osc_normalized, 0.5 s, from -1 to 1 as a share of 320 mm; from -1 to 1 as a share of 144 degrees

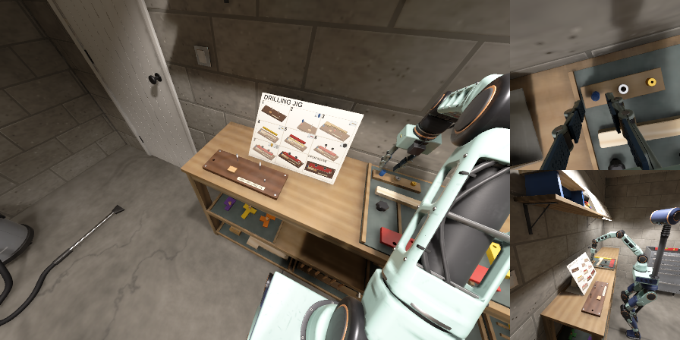R 663 -114 99, 17 0 -98, 0 -100 0, 41. Base. Camera -11 170 607, 59 29 -75, 45 -89 0

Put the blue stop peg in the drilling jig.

[0.012, -0.002, -0.125, 0.005, 0.001, 0.000, 0.41, 0.000, 0.000, 0.000]
